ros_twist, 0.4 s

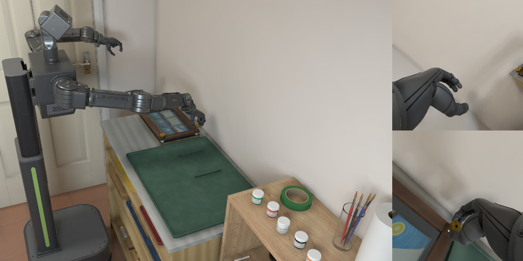R 728 -153 909, 0 0 -100, 100 2 0, 18, tips 12 23 104, 20 53 105, 5 54 105, -8 36 47, -18 35 43. L 461 390 1158, 42 4 -91, -90 -8 -42, 33, tips 13 -16 104, 20 -62 106, 5 -62 105, -8 -34 56, -18 -33 50. Base. Camera -143 -1773 2000, 40 75 -52, 90 -44 6

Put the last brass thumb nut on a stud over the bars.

right_twist: {linear: {x: -0.002, y: 0.000, z: -0.017}, angular: {x: 0.00, y: 0.00, z: 0.00}}
right_gripper: {position: 0.003}
right_thumb: {thumb_x: 0.000, thumb_y: 0.000, thumb_z: 0.000}
right_index: {index_x: 0.000, index_y: 0.000, index_z: 0.000}
right_middle: {middle_x: 0.000, middle_y: 0.000, middle_z: 0.000}
right_ring: {ring_x: 0.000, ring_y: 0.000, ring_z: 0.000}
right_little: {little_x: 0.000, little_y: 0.000, little_z: 0.000}
left_twist: {linear: {x: 0.000, y: 0.000, z: 0.000}, angular: {x: 0.00, y: 0.00, z: 0.00}}
left_gripper: {position: 0.033}
left_thumb: {thumb_x: 0.000, thumb_y: 0.000, thumb_z: 0.000}
left_index: {index_x: 0.000, index_y: 0.000, index_z: 0.000}
left_middle: {middle_x: 0.000, middle_y: 0.000, middle_z: 0.000}
left_ring: {ring_x: 0.000, ring_y: 0.000, ring_z: 0.000}
left_little: {little_x: 0.000, little_y: 0.000, little_z: 0.000}
cmd_vel: {linear: {x: 0.000, y: 0.000}, angular: {z: 0.000}}
